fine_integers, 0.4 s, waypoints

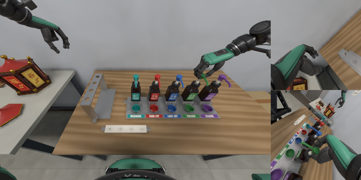R 493 -343 228, 1 5 -100, 4 100 5, 15, tips 15 32 124, 23 62 125, 6 63 125, -10 43 56, -22 42 51. L 584 366 333, 0 -1 -100, -98 21 0, 39, tips 15 -20 125, 24 -74 125, 6 -74 125, -10 -40 66, -21 -39 60. Base. Head 0 41. Camera 127 -1 520, 68 0 -73, 0 -100 0
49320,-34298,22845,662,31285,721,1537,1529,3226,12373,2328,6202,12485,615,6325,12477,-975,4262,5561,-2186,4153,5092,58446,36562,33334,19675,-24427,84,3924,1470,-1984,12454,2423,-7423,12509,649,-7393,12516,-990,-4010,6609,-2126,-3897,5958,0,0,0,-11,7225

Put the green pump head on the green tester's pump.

49362,-34205,21683,677,31604,660,21,1634,5153,11721,2221,5307,12174,563,5234,12038,-1065,4250,5575,-2149,4154,5095,58476,36605,33301,19674,-24423,87,3922,1484,-2040,12405,2424,-7412,12509,652,-7386,12519,-991,-4011,6619,-2075,-3886,5968,16,-7,0,-15,7224
